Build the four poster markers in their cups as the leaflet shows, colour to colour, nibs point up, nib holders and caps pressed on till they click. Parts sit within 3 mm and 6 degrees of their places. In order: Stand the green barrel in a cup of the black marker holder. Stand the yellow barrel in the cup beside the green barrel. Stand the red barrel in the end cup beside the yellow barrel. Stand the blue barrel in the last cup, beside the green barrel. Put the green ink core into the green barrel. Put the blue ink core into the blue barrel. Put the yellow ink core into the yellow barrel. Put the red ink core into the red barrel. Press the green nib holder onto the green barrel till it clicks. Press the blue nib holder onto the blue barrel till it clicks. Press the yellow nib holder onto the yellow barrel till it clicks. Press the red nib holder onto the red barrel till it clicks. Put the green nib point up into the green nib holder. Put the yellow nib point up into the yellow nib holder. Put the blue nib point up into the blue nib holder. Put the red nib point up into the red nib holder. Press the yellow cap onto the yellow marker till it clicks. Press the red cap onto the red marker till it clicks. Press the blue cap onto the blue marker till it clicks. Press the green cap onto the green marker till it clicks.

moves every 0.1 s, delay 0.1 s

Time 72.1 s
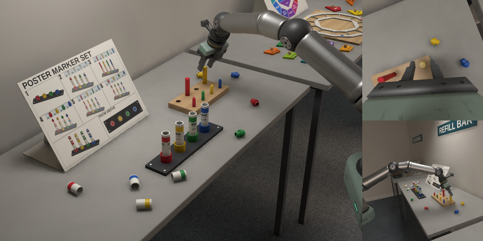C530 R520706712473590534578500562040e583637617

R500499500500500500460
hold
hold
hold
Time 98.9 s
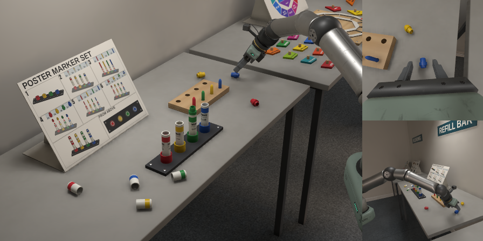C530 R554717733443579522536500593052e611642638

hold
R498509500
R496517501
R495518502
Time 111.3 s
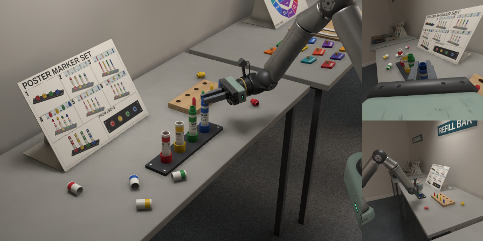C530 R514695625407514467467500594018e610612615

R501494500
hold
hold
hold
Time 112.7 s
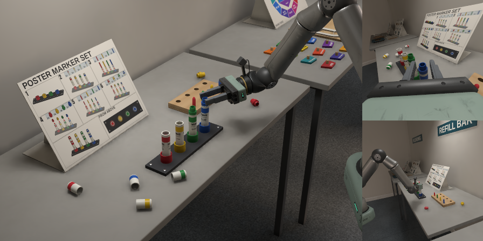C530 R514694626407516468467501594037e610610614

R500473504503499499521
R501468510508497497500
R501470518512495494500
R501475523515494493500
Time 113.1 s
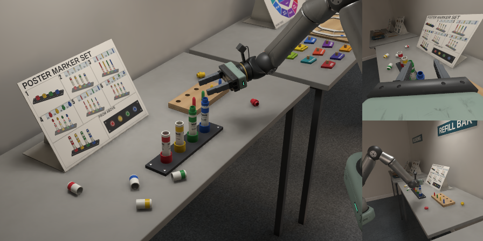C530 R514683629409523466464494593058e613605608

R500484526516494493500
R500491528516494493500
R500494529516494493500
R501497530516494493500
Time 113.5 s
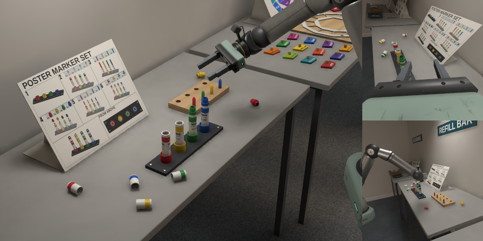C530 R515677641416542466454477585058e614601604

R501500530516494493500
R500502529516494493500
R501503529516494493500
R501504530516494493500
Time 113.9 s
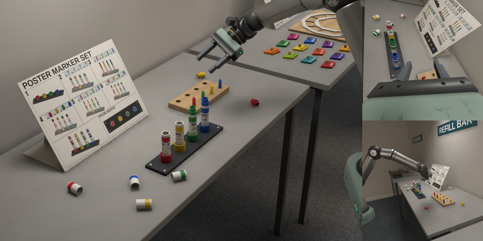C530 R516677654425559470442463573058e610604606

R500505530516495493500
R500506529516495493500
R501506529516494493500
R501508529516494492500
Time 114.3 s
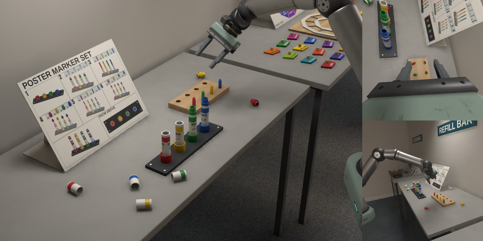C530 R516679667435574480431455557058e605608608

R500509529516494492500
R500509528517494493500
R501510529517494493500
R500510528516494493500
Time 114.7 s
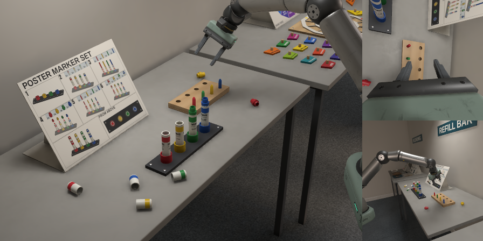C530 R517683680446584494421452537058e600614611

R500510528516494493500
R501511528516495493500
R500511528516495493500
R500512529516494493500
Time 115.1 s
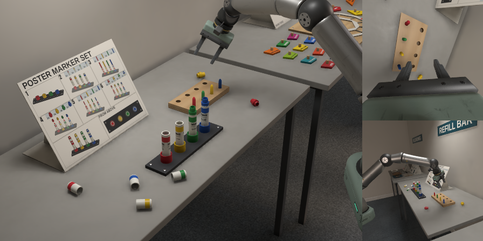C530 R518688693457589511412455518058e595620613

R500513527516494493500
R500513527517494493500
R500513527517494493500
R500514527516494493500
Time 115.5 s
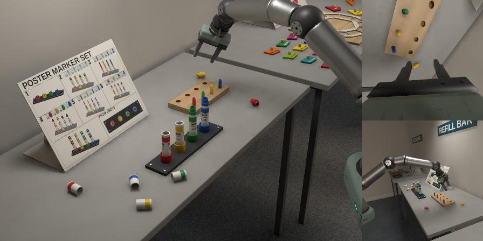C530 R518693706465589529407464499058e590626615

R500515526516494493500
R500516526516494493500
R500516526517494493500
R499516525517494493500
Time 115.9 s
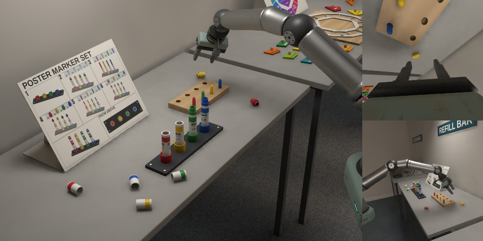C530 R518700718472583547404477482058e585633616

R499518524516494494500e486519498
R499522525516494494500e486523500
R498524524515495493500
R499525520511497495500
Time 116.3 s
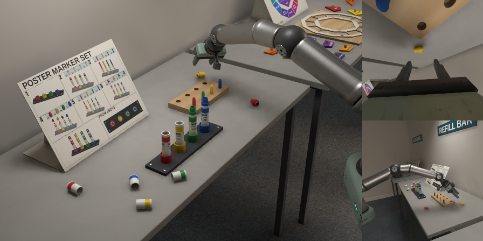C530 R518709729475573564405494470058e580642617

R498523515506498498500
R499513508503499500500
hold
R500500499
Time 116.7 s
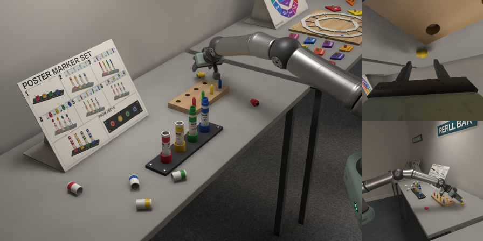C530 R518717734476568569406500467058e578652619

hold
R500502501
R499508503
R499516505500501499500
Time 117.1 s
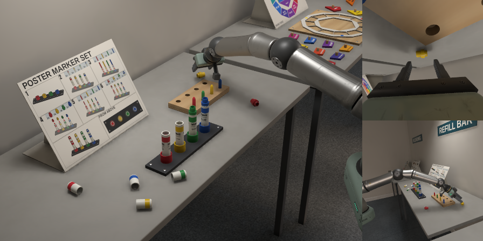C530 R517717734475568569406500467058e578652619

R499518506
R498515505
R499510503
R499505501
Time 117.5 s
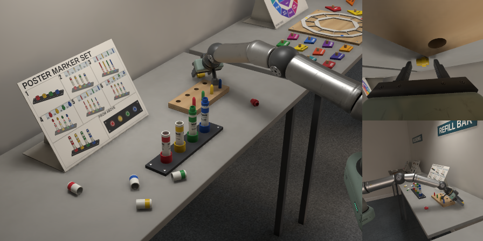C530 R517724737477568569405501468058e578660622

hold
hold
R500500500500500500460
R500500500500500500460
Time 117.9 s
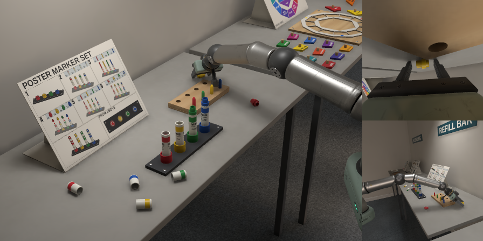C530 R517725737477568569405501468058e578662622

R500500500500500500460
R500500500500500500469
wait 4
R502489499
R507478497500501500500
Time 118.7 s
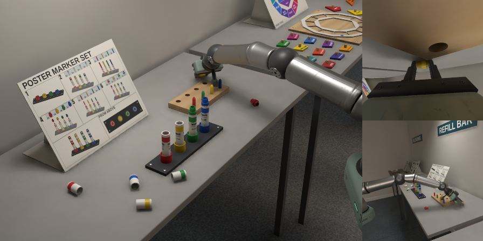C530 R517725737477568569405501468032e578662622

R521475490500504500500
R535479484500507499500
R543484480500508499500
R546492480500508500500
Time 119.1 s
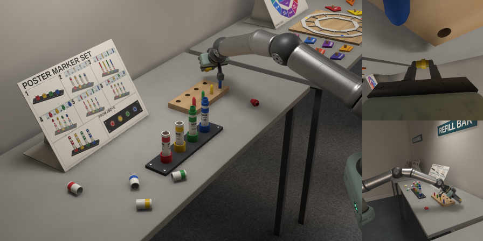C530 R526715732481568571404501473032e577645616

R547499480500508500500
R546503479499508499500
R545509479499508499500
R542514482500507500500
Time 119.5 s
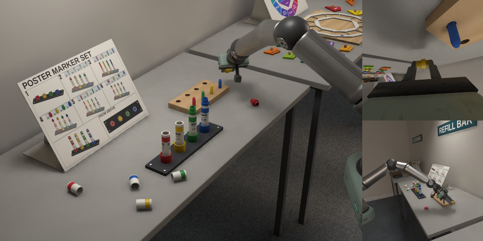C530 R546714722489568573401501484032e578630605

R530518488500505500500
R516519493500503500500
R507517497500502499500
R502513499
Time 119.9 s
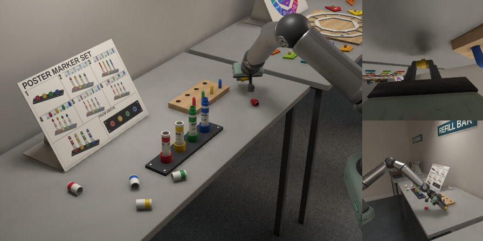C530 R559721716494568573400500492032e577628601

R499508500
R499504500
R500502500
hold
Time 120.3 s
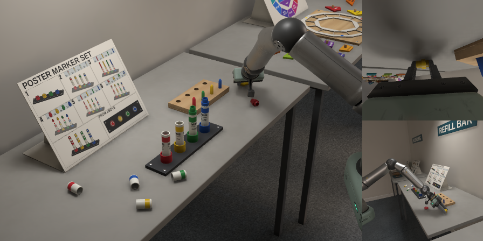C530 R559725716495568573400501493032e575631602

hold
R500500500499500500524
hold
hold
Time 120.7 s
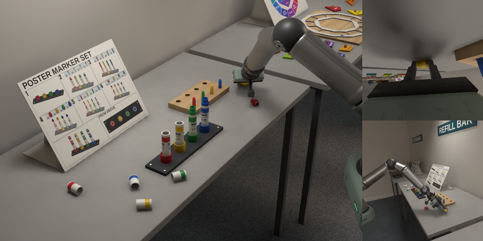C530 R559725716495568573400501493034e575631602

hold
hold
hold
R500493500499503502500
R500486500498506504489
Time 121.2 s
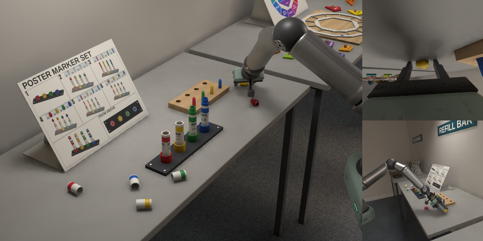C530 R559725716495568573400501493056e575631602

R500488500496509506500
R501494500493512508500e502498501
R501496500492514510500e502500503
R501497499492514510500
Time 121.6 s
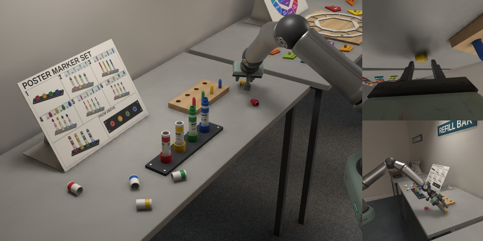C530 R560721716498573569401491507045e577628602

R501497500492513510500
R501496500492513510500
R501496500492513510500
R501497500492513511500
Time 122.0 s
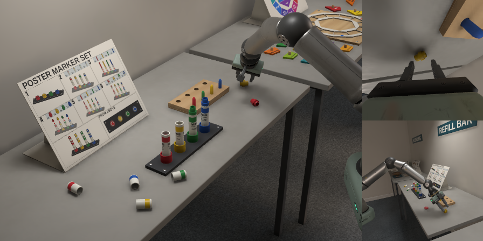C530 R560719716500580560407478529045e579627604

R502497500491513511500
R502497500491513510500
R501497500491512510500
R502498499490512511500
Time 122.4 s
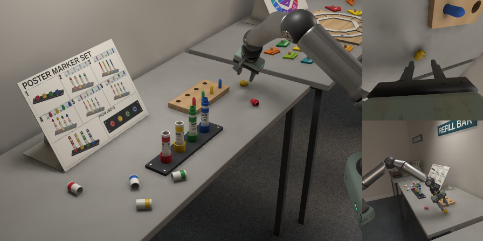C530 R561718716497587549420468550045e583627608

R503497500490512511500
R502497500490511511500
R501497499490511511500
R503497500490511511500
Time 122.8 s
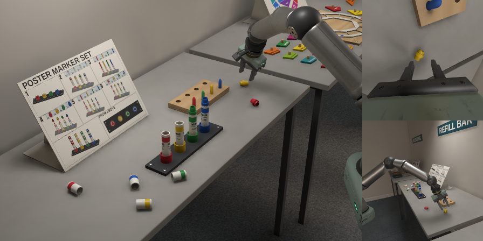C530 R561717715491592539434465567045e588626613

R503498500489510511500
R503498500489510512500
R502498499489510512500
R502498500489509511500
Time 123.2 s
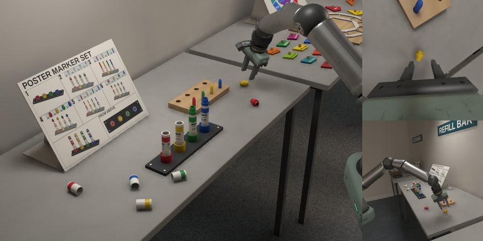C530 R563716715478594525456467583045e595626619

R503499500488509511500
R503500500488509512500e514506514
R503500500488508512500
R503501499488507512500
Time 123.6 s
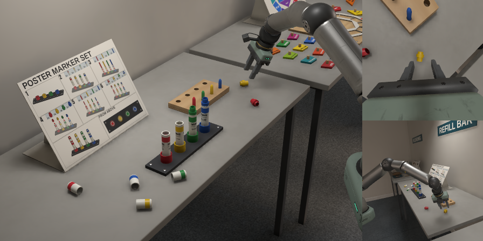C530 R564715715464592513474476594045e601628625

R503501500488507512500
R502502500487507512500
R500504500487506512500
R500505500489505511500
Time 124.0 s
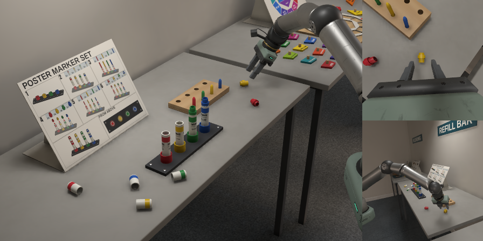C530 R565715715448585501488491599045e609632631

R500504500494503507500
hold
hold
hold
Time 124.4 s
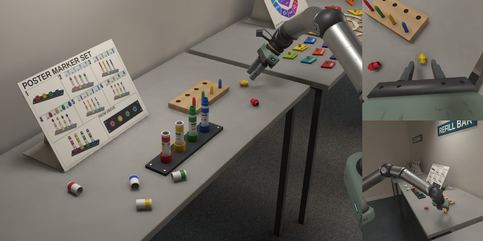C530 R565717715438579496493500600045e613635635

R498508499
R496517499
R495519499
R496515499
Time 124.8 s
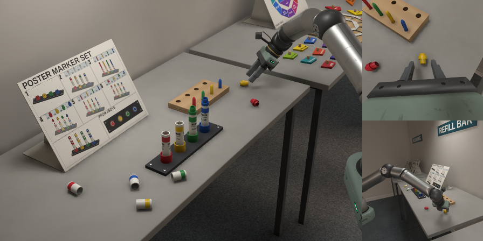C530 R564721715438579496493500600045e612637636

R497510500
R498506501
hold
R500500500
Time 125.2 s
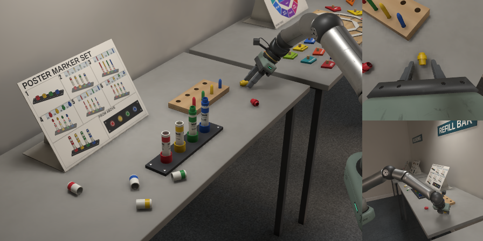C530 R562725715438579496493500600045e612640637

R500500500500500500460
R500500500500500500460
R500500500500500500460
R501500500500500500482
hold
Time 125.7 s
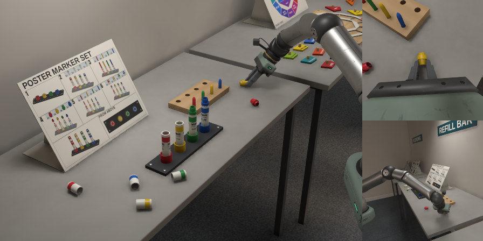C530 R562726715438579496493500600018e612640637

hold
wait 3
R499486499
R499471498498501500500
R497461493493504499500e496484490
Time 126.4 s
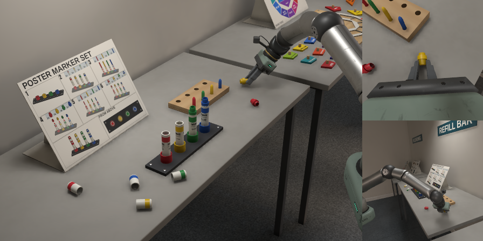C530 R562721714438579496494500600018e612638636

R493458488488507499500
R490461483486508499500
R490468480484509499500
R487473477484510499500
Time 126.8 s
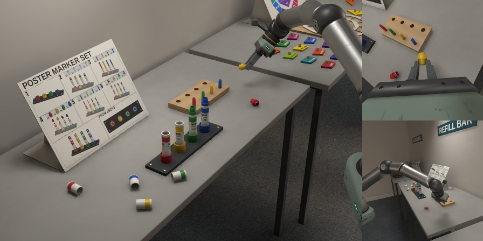C530 R559704709438578489505518598018e610631631

R486475475484510498500
R486478473484509497500
R485481472484509496500
R484483471484509496500
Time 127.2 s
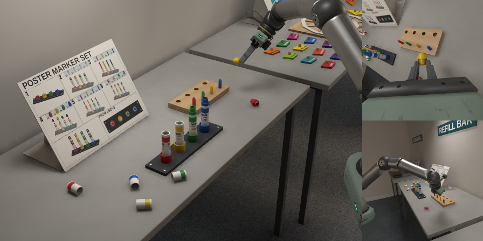C530 R553693697438576479521541589018e608624626

R484485470484509495500
R483486469484508495500
R483488468485508495500
R483489468485509494500e489491484
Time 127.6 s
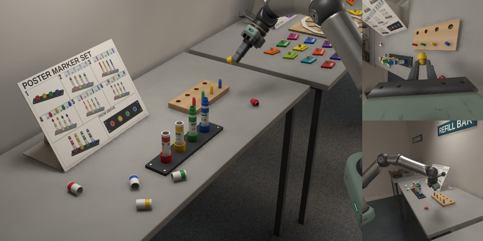C530 R545687684440574469536559572018e605619619

R483491468485509493500
R482492468485508492500
R483493468485508492500
R483494468485508492500
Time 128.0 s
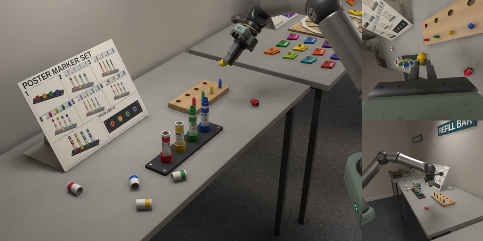C530 R537683669443572460551569551018e600615612

R482495468486508492500
R482496467486508491500
R483496466486508490500
R482497467487507489500
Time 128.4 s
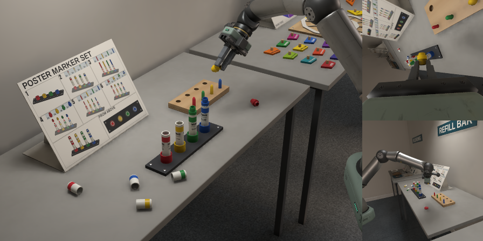C530 R528681655446569451566570527018e597612606

R482498467487507489500
R482499467487508489500
R483499467487508489500
R482500468488507488500
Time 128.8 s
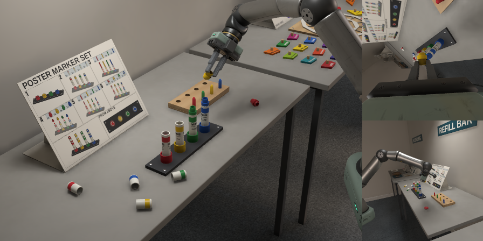C530 R520680640452567443579561505018e593611601

R482501468488507487500
R482502467489507487500e487502486
R483503467489507487500
R483504467489507487500
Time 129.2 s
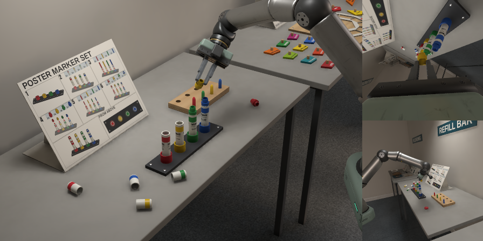C530 R511680626458565436589544486018e588612595

R483504468490506486500
R482504467491506486500
R482506467491507486500
R481510465491506486500
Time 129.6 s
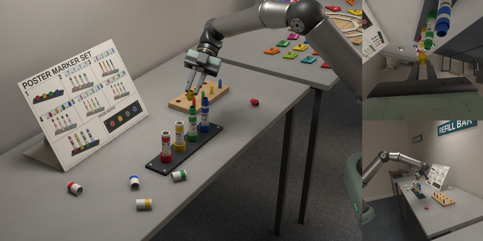C530 R503682611465562430593521471018e582614591

R480513464492505487500
R484516470495504491500
R490516480498502496500
R495510491
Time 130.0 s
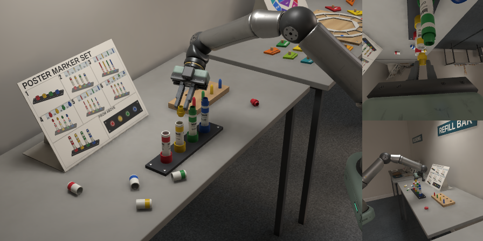C530 R495688597470560426593502463018e576617586

R498504498
R500500500500500500500
hold
hold
R501504501
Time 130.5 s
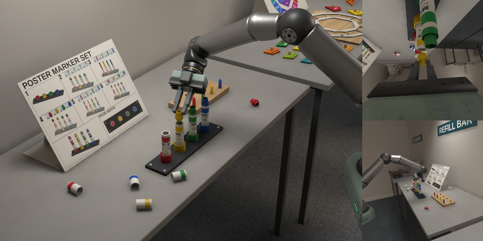C530 R494690596470560426593501463018e575619586

R500508501501500499500
R500508500
R500506500
R500505500
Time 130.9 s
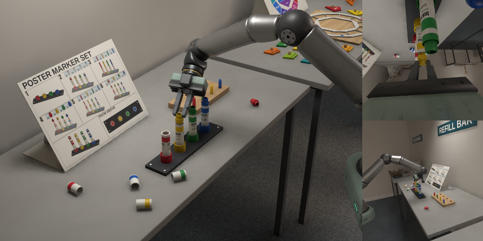C530 R495693596471561426593500463018e574619586

R500504500
hold
hold
hold
R500505500
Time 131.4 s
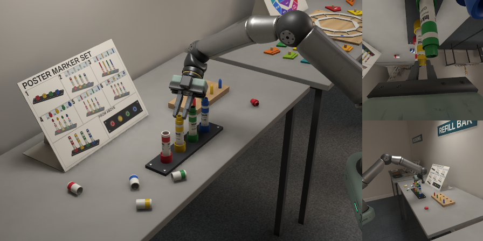C530 R495694596471561426593500463018e574620586

R500509500
R500512501
R500515500e495506498
R500515500e495505496
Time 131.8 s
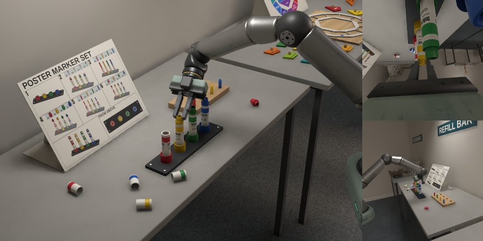C530 R495695596470560426593501463019e574621587

hold
R500507500
R500500499
R500497499
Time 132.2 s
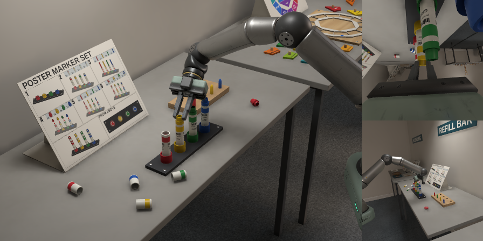C530 R495695596470560426593501463018e573621586

R500494499
hold
hold
hold
